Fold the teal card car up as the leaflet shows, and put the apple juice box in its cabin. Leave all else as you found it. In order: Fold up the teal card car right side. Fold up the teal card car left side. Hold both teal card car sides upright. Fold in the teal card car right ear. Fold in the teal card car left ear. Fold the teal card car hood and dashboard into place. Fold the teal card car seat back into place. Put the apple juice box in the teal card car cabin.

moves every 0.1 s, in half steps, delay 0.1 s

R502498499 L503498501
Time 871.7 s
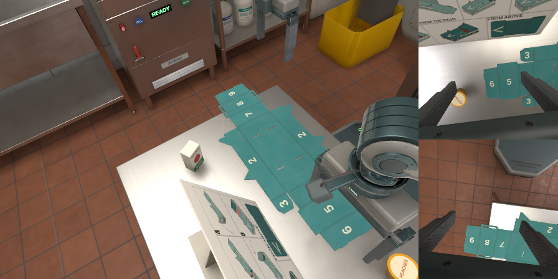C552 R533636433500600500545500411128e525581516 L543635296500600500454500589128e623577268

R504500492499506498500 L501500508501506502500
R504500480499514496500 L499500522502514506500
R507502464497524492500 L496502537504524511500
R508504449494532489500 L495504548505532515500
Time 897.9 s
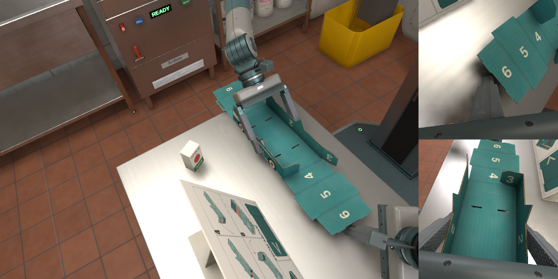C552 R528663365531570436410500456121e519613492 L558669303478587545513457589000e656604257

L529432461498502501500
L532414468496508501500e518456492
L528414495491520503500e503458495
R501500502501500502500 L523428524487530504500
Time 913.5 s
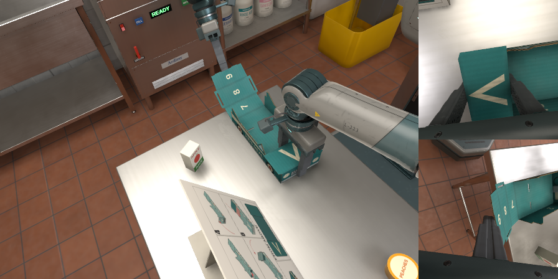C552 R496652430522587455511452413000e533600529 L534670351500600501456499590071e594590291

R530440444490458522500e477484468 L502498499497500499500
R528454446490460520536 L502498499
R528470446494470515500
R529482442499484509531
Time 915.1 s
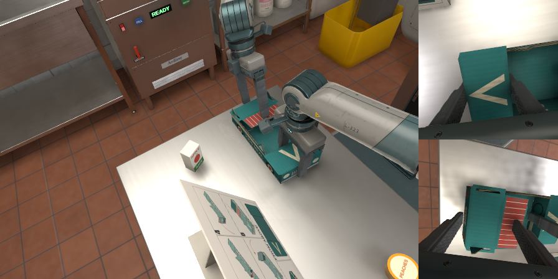C552 R515660393511597477542474413099e517601494 L534670351500600500456499590071e594590291

R504528499525500513500
R502524499525500513497
R501524504523500511500
R498524507520498510493
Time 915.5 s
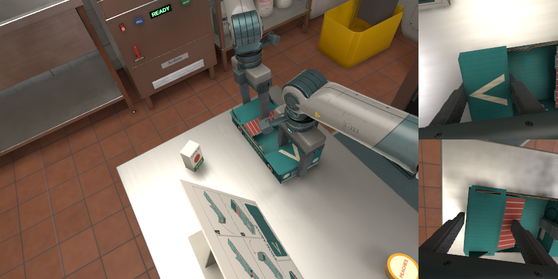C552 R515663393505599489543488411092e515600485 L534670351499600501456499590071e594590291

R499522509517500507500
R499518509513500506493
R499510509
R498504507503500503494
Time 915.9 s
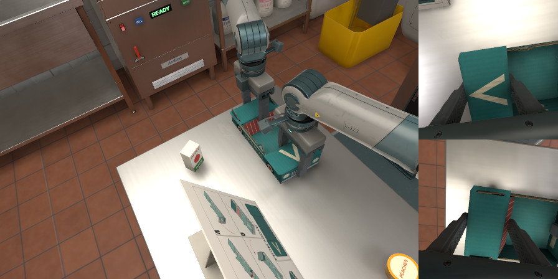C552 R514667394501600497543497410074e514600481 L534670351500600500456499590071e594590291

R498500507500500500500
R499498504499500498490
R501496502497500499500
R505496496497500497494
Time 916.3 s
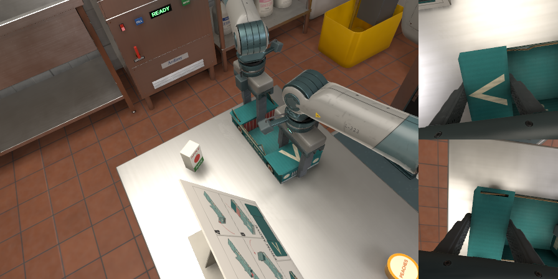C552 R514667395502600497543496410065e514600482 L534670351500600500456500590071e594590291

R505496496495500497500
R505496496493500498500 L503500501
hold
hold
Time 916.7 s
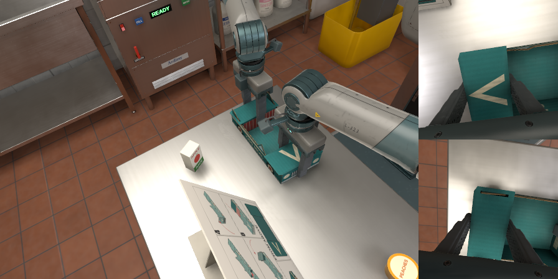C552 R514667395502600495543495410064e515600483 L534670351500600500456500590071e594590291

R504500494503500501500
R504504494508500504500
R504510494508500504500
R504516494505500503500
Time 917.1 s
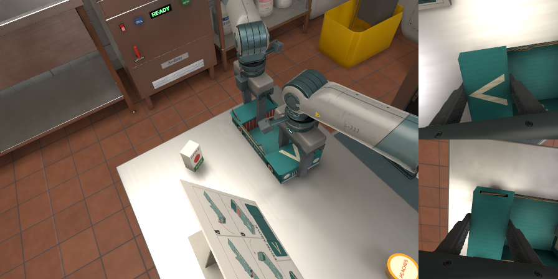C552 R514667395500600499543499410064e514600480 L534670351500600500456500590071e594590291

R504522494503500501500
R505528496
hold
R505520496
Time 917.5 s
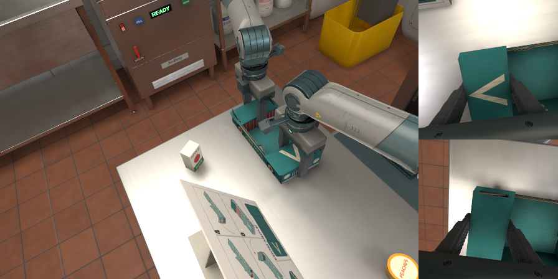C552 R513669395499600501544502410064e514600479 L535670351500600500456500590071e594590291

hold
hold
hold
R504504499497500499522 L501498504500500500522
R504498499 L503496503
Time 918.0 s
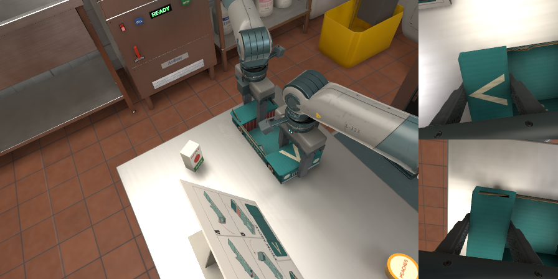C552 R513669395499600501543502410063e514601479 L535670351500600500456500590071e594591291

R503496501
R503490501497500499500
R503494501
hold
